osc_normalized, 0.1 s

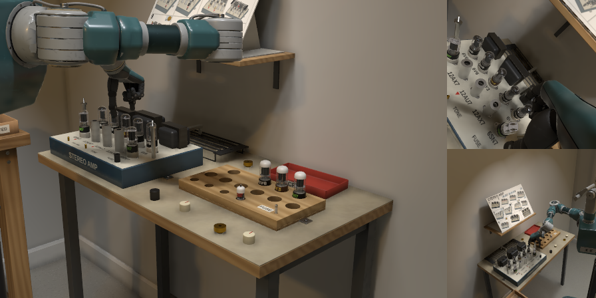R 447 -36 987, 0 0 -100, 100 0 0, 50, tips 15 3 124, 15 91 125, 6 44 74, -10 40 65, -21 39 59. Base. Camera -825 -877 1361, 87 38 -31, 40 -92 1

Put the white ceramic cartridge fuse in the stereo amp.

[-0.018, -0.153, -0.005, -0.013, 0.008, 0.034, 0.31, 0.000, 0.034, 0.000, 0.000, -0.013, 0.001, 0.000, 0.000, 0.000, 0.000, 0.000, 0.000, 0.000, 0.000, 0.000, 0.000, 0.000, 0.000]
